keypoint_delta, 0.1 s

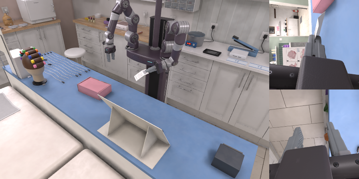R -205 696 1496, 1 100 0, -57 1 -82, 50. L 109 668 1226, -92 31 -23, 30 95 7, 0. Base. Camera 860, 1 57 82, 100 -2 0

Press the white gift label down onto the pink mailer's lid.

R499500500 L499500500499496500502504500 B507442508
